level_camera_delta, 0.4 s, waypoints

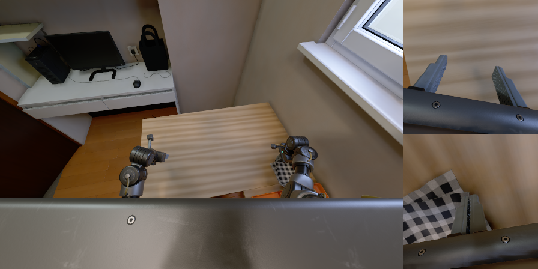R 490 816 319, 1 100 -4, 6 4 100, 2. L -233 698 301, 3 91 42, 98 5 -17, 70. Base. Head 0 58. Camera 844, 0 85 53, 100 0 0

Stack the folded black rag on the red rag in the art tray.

R498497498500498500502 L500500500
